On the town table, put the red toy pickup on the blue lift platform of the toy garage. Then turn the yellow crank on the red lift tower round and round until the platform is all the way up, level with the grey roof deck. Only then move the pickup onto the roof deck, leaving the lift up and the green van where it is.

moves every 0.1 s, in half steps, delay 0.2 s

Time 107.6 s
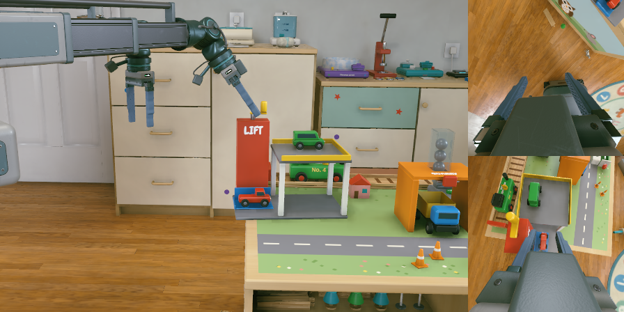C515 R515557581557582502504500400041e466505559 L435568596500600500567500426080e416505580

R486494544500500497500
R482494566
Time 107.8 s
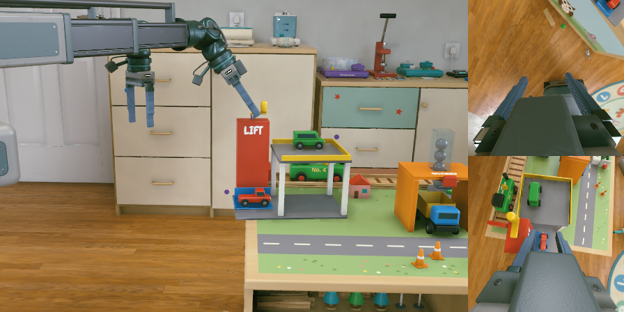C515 R515557583557582502504500400041e465505560 L435568596500600500567500426080e416505580

R480492581500498497500
R489492586
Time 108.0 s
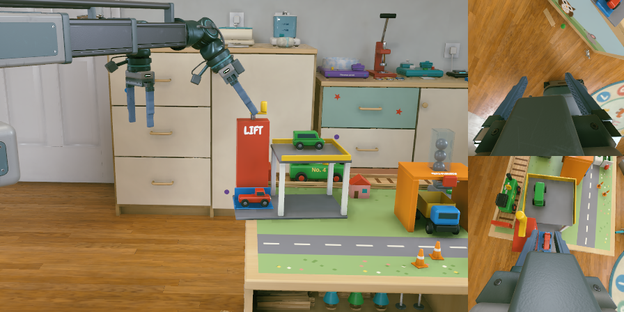C515 R514557588557582502504500400027e464505563 L435568596500600500567500426080e416505580

R504494583
R534494561
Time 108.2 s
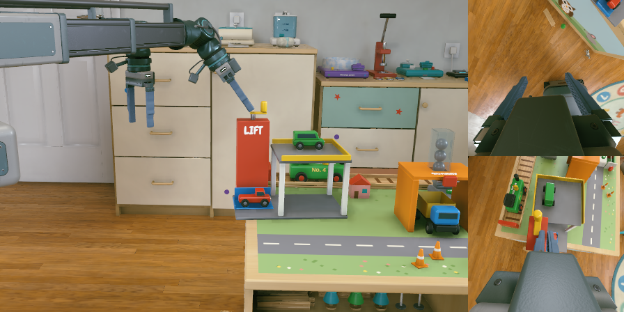C515 R512557599558581503505500400000e462505575 L435568596500600500567500426080e416505580

R556494536
R561494500
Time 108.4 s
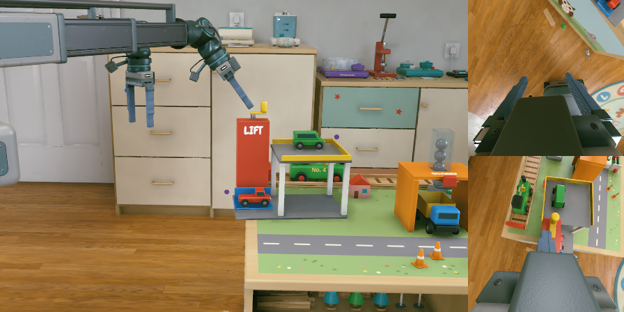C515 R514557606558581502505499400000e465505582 L435568596500600500567500426080e416505580

R552494474
R535494454
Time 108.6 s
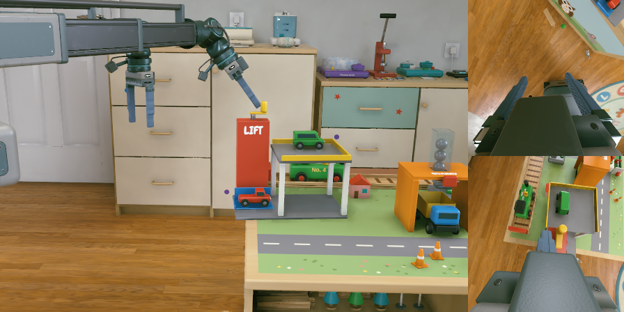C515 R521557607558581503505499400000e471505584 L435568596500600500567500426080e416505580

R517494446
R502494443
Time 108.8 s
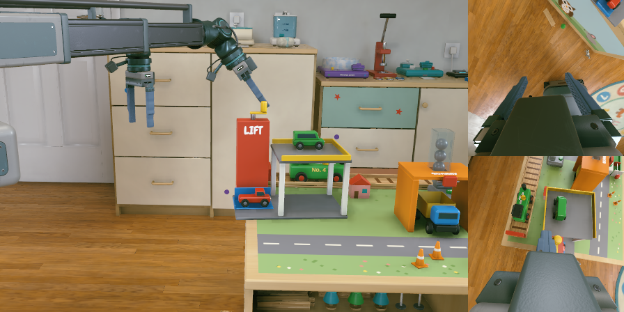C515 R525557603558581503505500400000e475505580 L435568596500600500567500426080e416505580

R488494447
R471494454
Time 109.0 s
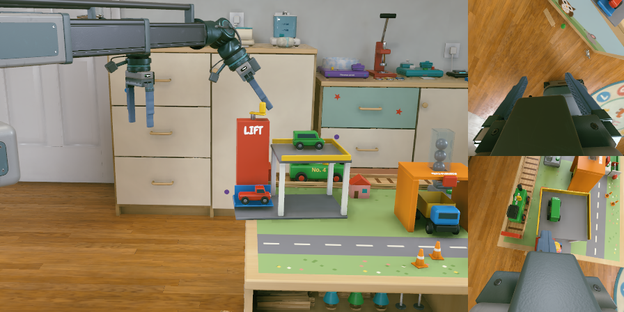C515 R526557599558581503505500400000e475505577 L435568596500600500567500426080e416505580

R461494463500500500500
R450494478
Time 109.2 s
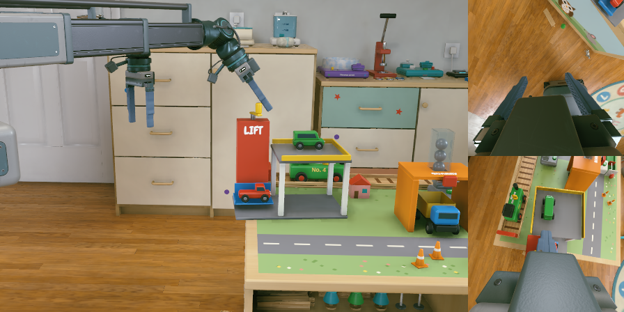C515 R523556592558581503505500400000e472505569 L435568596500600500567500426080e416505580

R444496491
R441496504 L498496499
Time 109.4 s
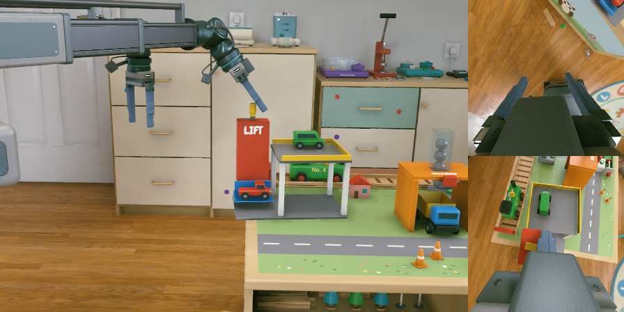C515 R519556590559581503505500400000e468505567 L435568596500600500567500426080e416505580

R445496518
R451496535
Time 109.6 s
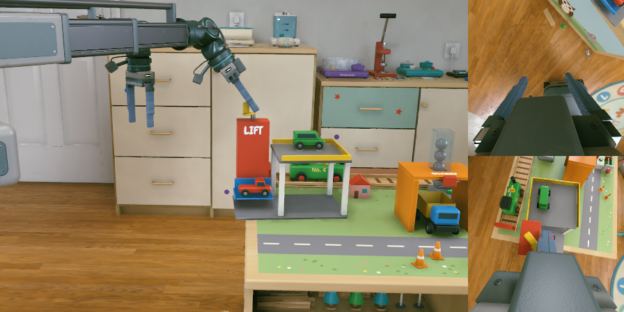C515 R513556590559581503505500400000e463505566 L435568596500600500567500426080e416505580

R461496545
R479496551
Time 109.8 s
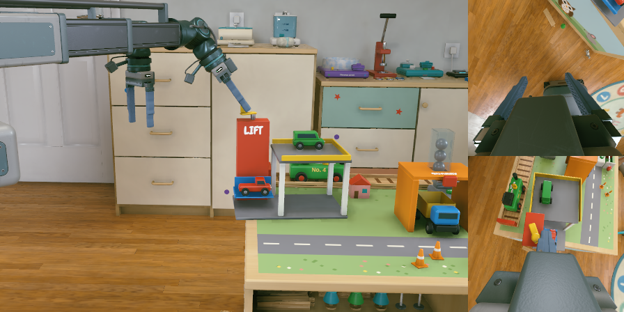C515 R507556593559581503505500400000e458505569 L435568596500600500567500426080e416505580

R495496554
R514496552
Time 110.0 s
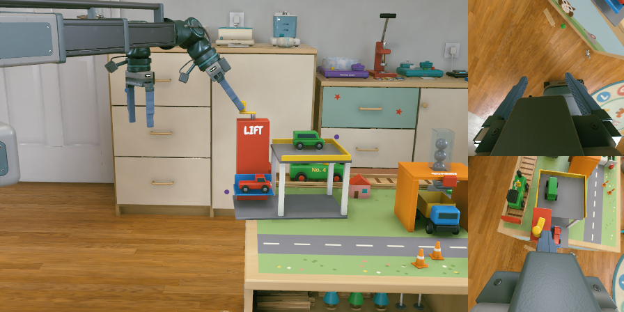C515 R505556597559581503505500400000e457505571 L435568596500600500567500426080e416505580

R527496545
R542496531
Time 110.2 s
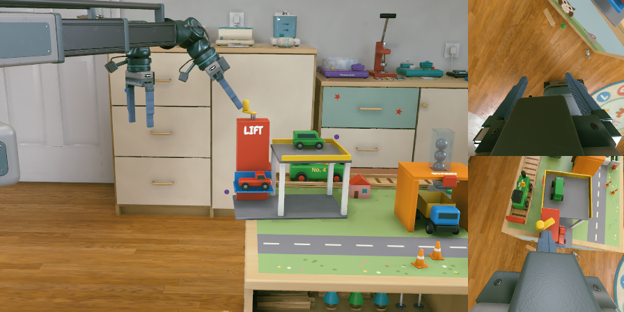C515 R506556604558581503505500400000e457505580 L435568596500600500567500426080e416505580

R550496519
R554494505
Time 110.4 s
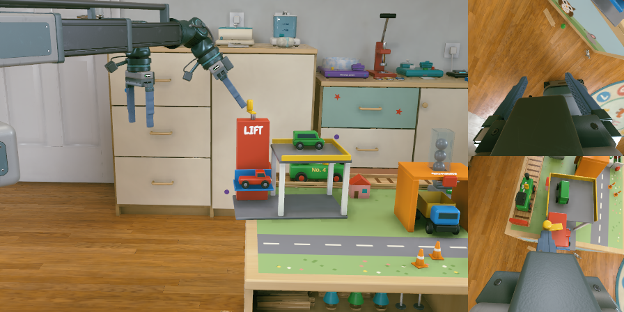C515 R510557608558581503505500400000e461505584 L435568596500600500567500426080e416505580

R556494493
R557494478
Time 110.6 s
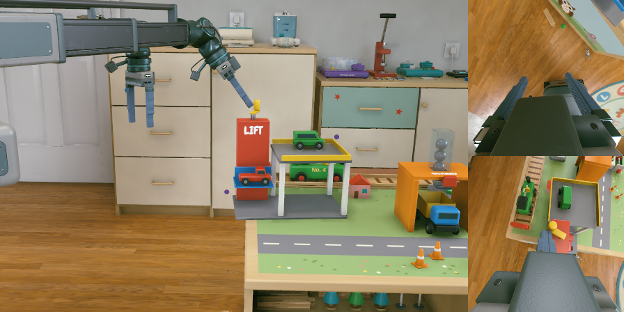C515 R515557609558581503505500400000e466505585 L435568596500600500567500426080e416505580

R547496464
R535496451
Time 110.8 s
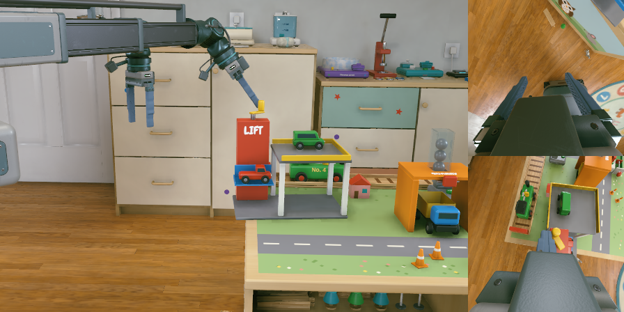C515 R521556607558581503505500400000e472505584 L435568596500600500567500426080e416505580

R518496446
R502494443
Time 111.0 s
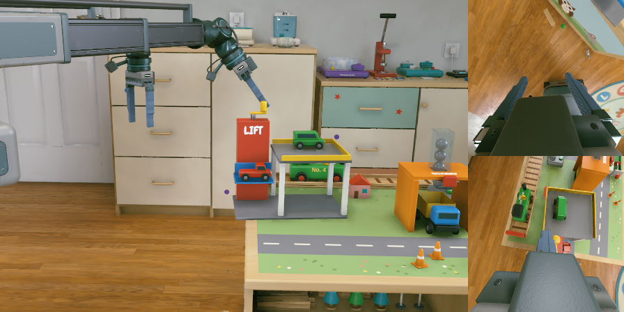C515 R525557603558581503505500400000e475505579 L435568596500600500567500426080e416505580

R485494447
R470496455
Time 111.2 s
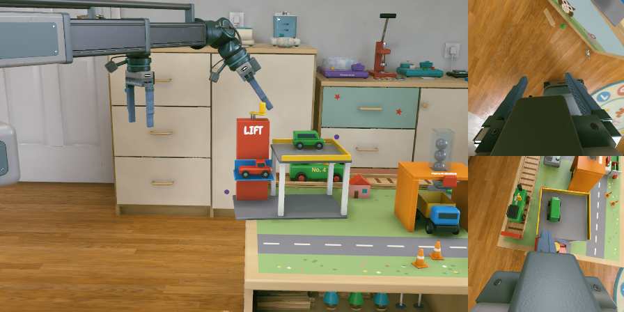C515 R526556597558581503505500400000e475505574 L435568596500600500567500426080e416505580

R459496465
R450496478
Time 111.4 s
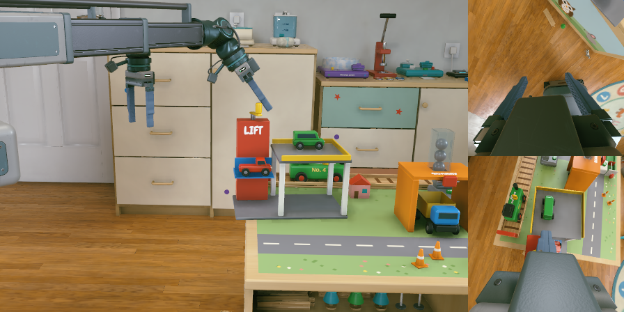C515 R524556593558581503505500400000e474505571 L435568596500600500567500426080e416505580

R445496490
R442496505
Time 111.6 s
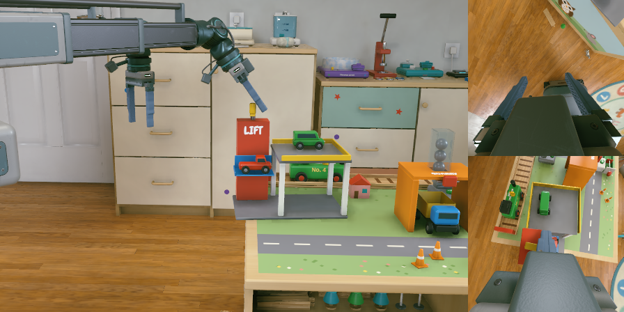C515 R518556590558581503505500400000e468505566 L435568596500600500567500426080e416505580

R443496520
R450496536
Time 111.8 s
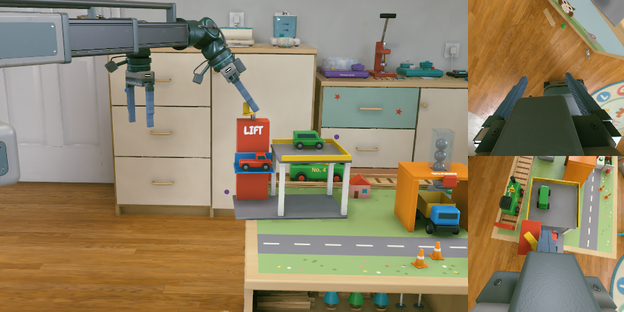C515 R513556590558581503505500400000e463505566 L435568596500600500567500426080e416505580

R463496545
R481496552
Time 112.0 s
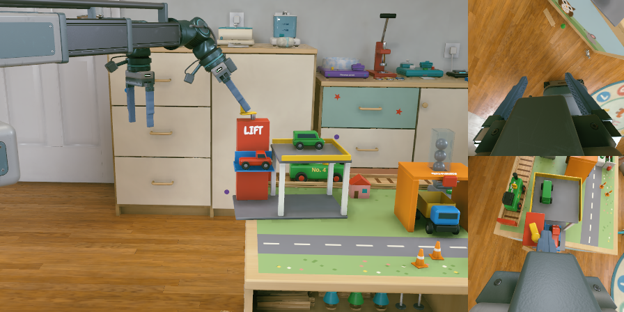C515 R508556592558581503505500400000e460505567 L435568596500600500567500426080e416505580

R497496553
R512496550
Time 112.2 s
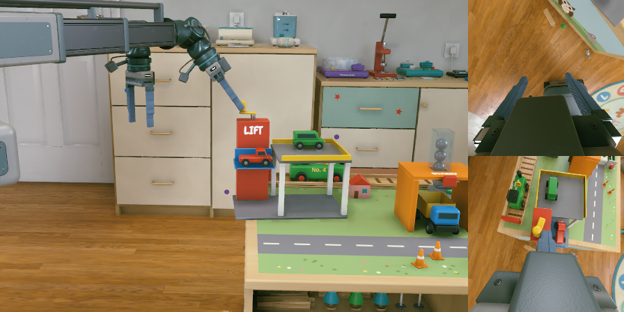C515 R505556599559581503505500400000e456505574 L435568596500600500567500426080e416505580

R527496545
R542496531
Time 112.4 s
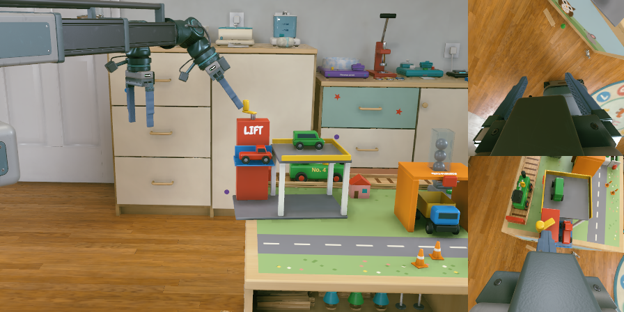C515 R506556604558581503505500400000e457505580 L435568596500600500567500426080e416505580

R550496519
R554496505
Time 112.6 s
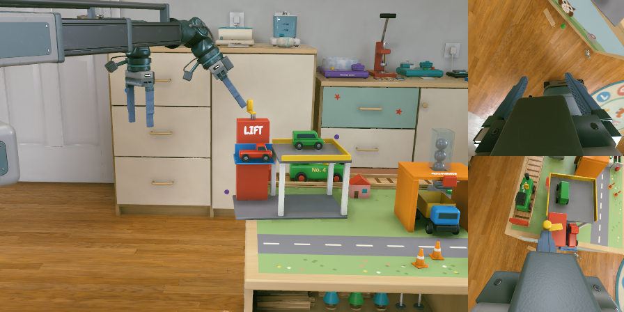C515 R509556607558581503505500400000e459505582 L435568596500600500567500426080e416505580

R556496493
R550496482
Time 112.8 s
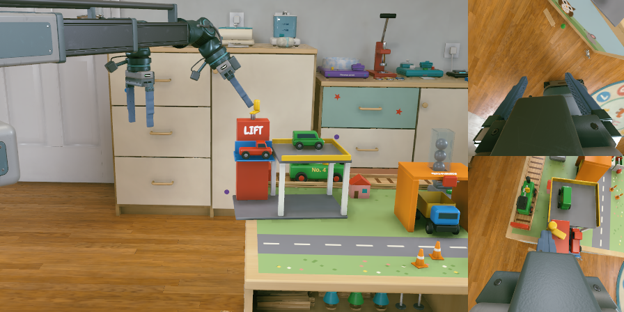C515 R515556609558581503505500400000e466505585 L435568596500600500567500426080e416505580

R538496477
R527494478
